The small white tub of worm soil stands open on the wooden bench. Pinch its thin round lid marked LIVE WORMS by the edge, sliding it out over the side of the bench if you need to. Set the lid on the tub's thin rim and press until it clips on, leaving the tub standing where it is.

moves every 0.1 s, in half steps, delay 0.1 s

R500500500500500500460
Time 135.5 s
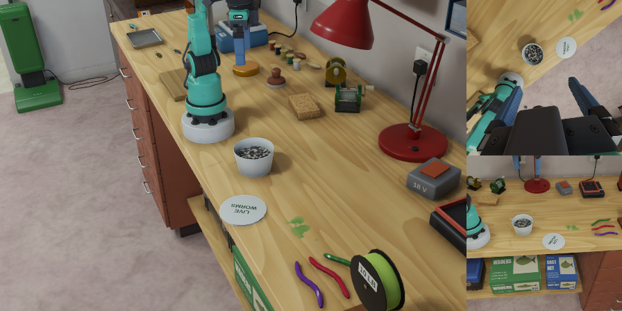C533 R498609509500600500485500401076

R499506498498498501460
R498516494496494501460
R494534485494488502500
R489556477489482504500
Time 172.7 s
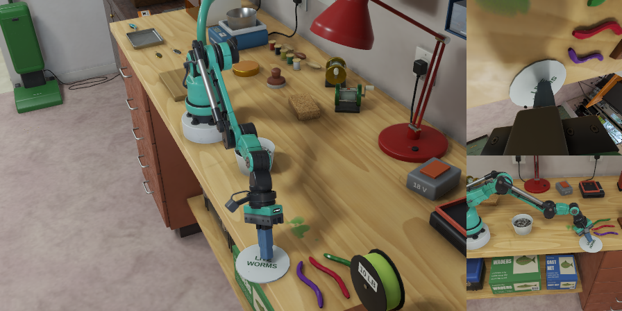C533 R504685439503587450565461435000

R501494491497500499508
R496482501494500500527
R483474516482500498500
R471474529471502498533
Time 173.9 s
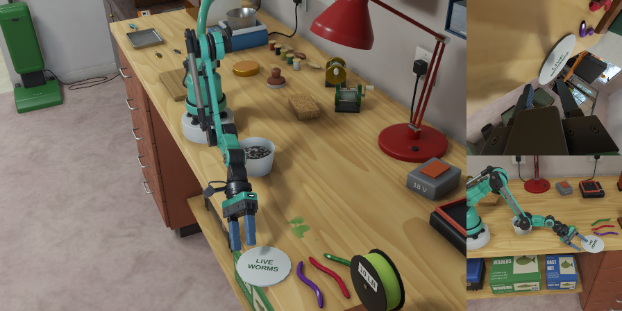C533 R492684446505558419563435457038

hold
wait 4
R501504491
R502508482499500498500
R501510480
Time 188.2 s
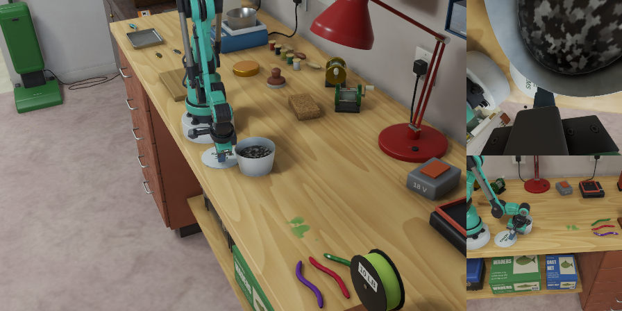C533 R480685528491591540519541411000

R499508498
hold
hold
R498506494499500503500
R496508489496500506500
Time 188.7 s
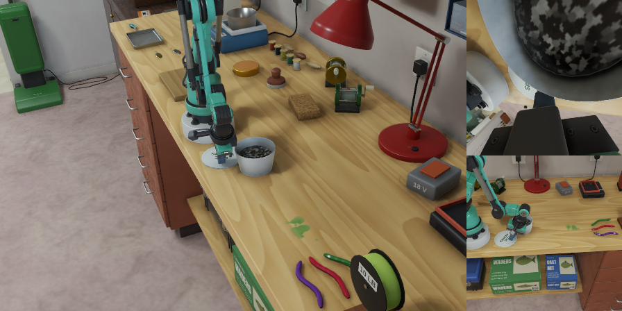C533 R480686528490591541519542411000

R492508480495500509500
R488508475493500509500
R487508473492500512500
R487508473492500512500
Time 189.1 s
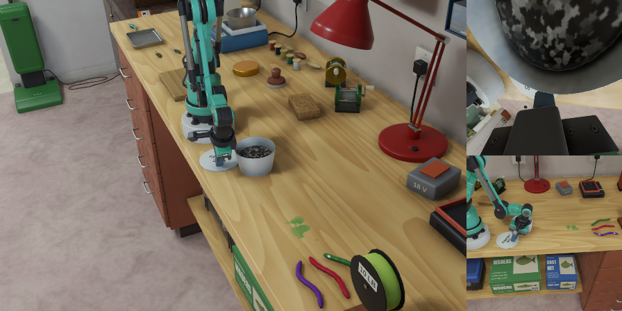C533 R478686525486591538517541410000

R490508470492500512500
R491510467492500512500
R494510468493500509500
R495510465492500507500
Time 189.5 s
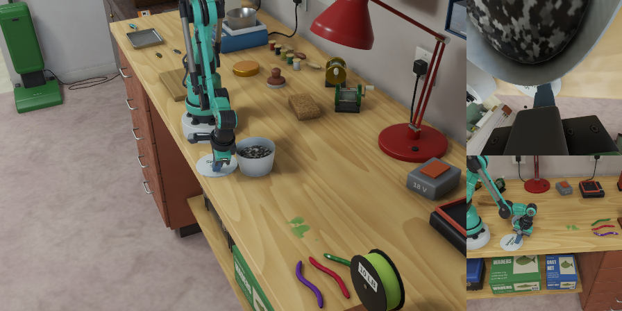C533 R476686519478591535515538409000

R498512462
R502512461494500502500
R505512459
R509512458
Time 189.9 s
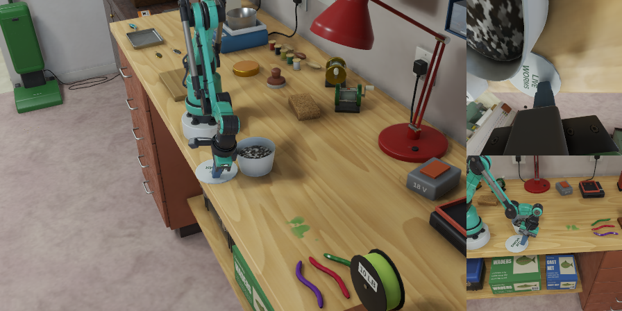C533 R477686512476591533514537408000

R513512456
R515512455
R515512457
R515512457
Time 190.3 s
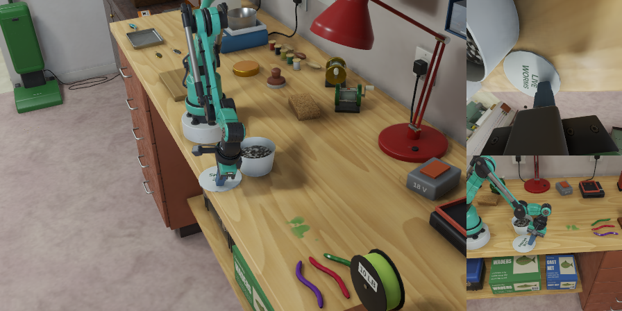C533 R479685503476591533514537408000

R515512457
R515512457
R515512457
R514512460
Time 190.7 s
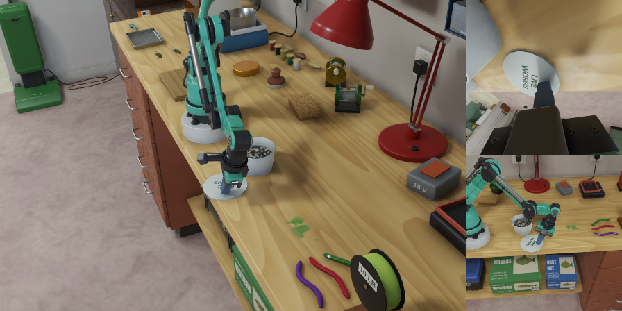C533 R482685495476591533514537408000

R515512457
R515512457
R515512457
R515512457
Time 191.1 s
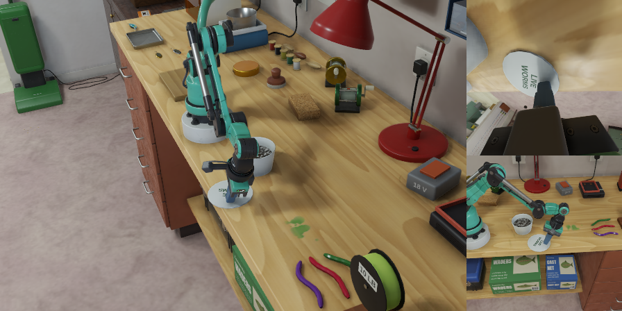C533 R485685487476591533514537408000

R516512459
R516512459
R514510460
R513510463
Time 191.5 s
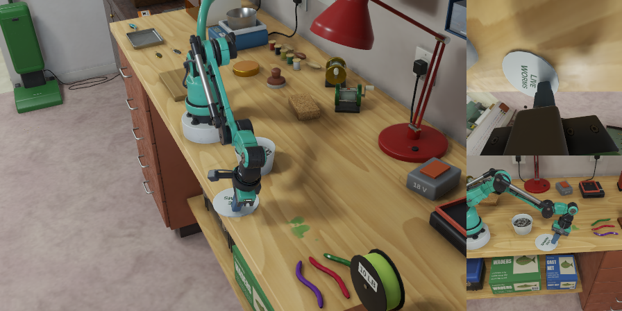C533 R489685479476591533514537408000

R510508470
R507508480
hold
R502506495
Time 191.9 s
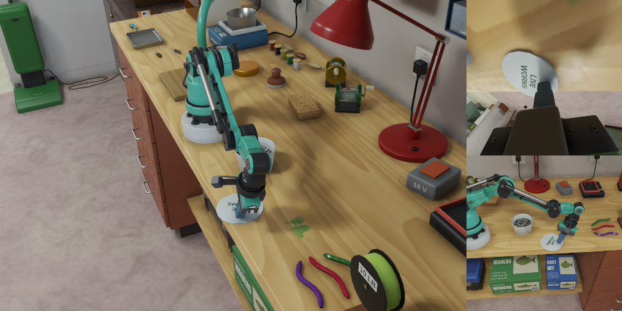C533 R490686474476591533514536408000

hold
hold
R501496497494498500500
R501488497490494497500
R500486504483488496500
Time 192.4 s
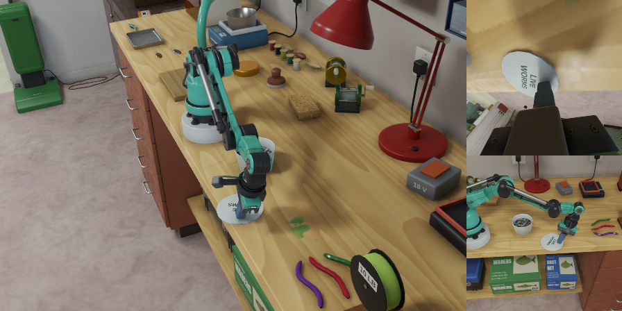C533 R491685473476592531514535407000

R501490508474482493500
R503494512471478492500
R503496512471476492500
R503496512471476492500
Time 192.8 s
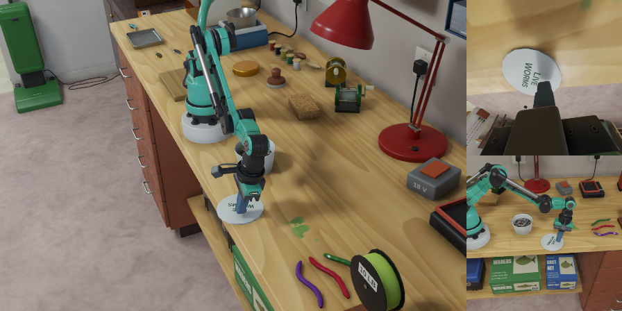C533 R491683475477597512527518405000

R503498512471478492500
R503500512473478491500
R503500514471476492500
R505500513471478492500
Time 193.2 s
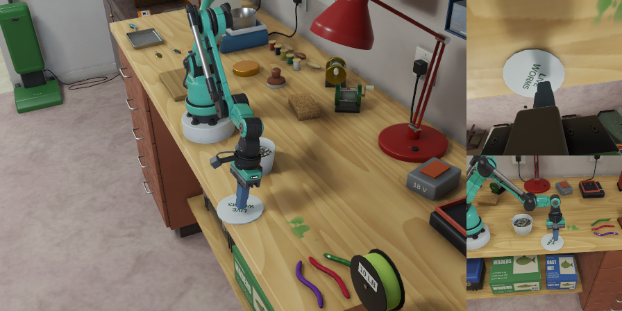C533 R491683478484598487544495410000

R505500513471478492500
R503502514473478491500
R503502512473478491500
R503508507476480494500
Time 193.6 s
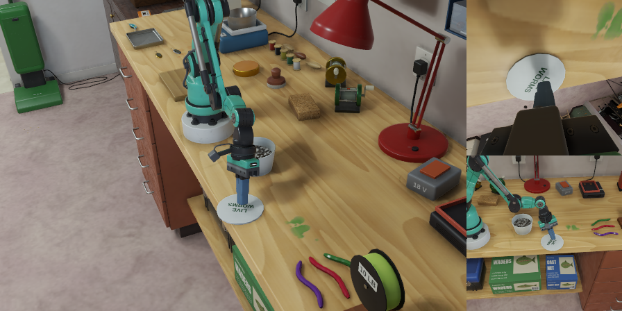C533 R492683481494593463558473423000

R504512505481484495500
R503512501490492496500
R500510500
R500506500
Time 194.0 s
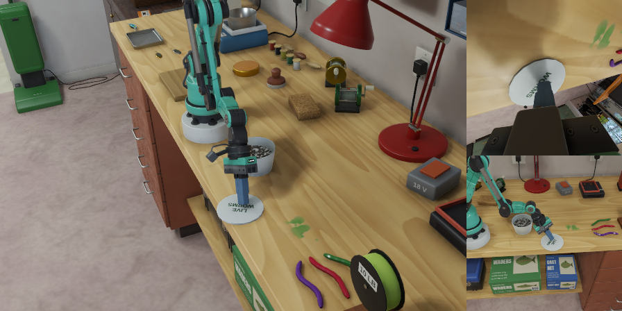C533 R493685482503587450564460435000

R500504500501500502500
hold
hold
R502506495
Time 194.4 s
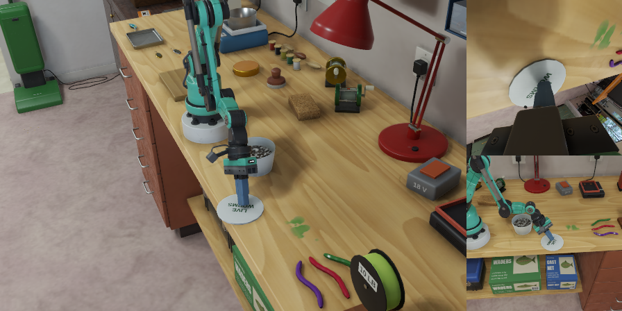C533 R493685482503586450565460435000

R504508488
R506508476
R508508467
R509508462
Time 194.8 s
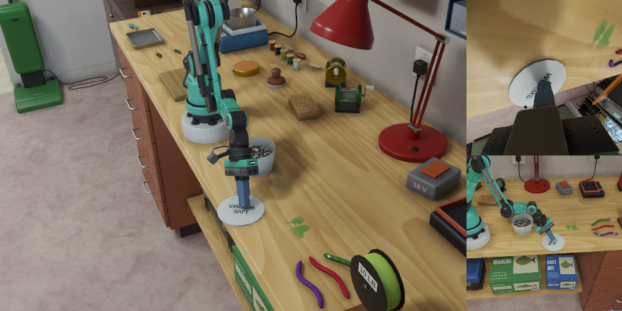C533 R494685480503587450565461435000

R508510460
R510508460
R509510458
R509508458
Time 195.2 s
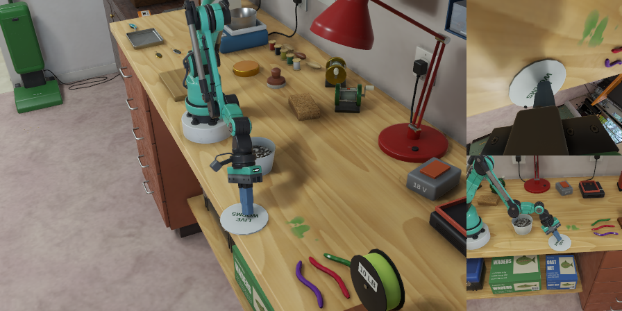C533 R495685472503587451565461435000

R510508460
R508508460
R510508460
R510508460
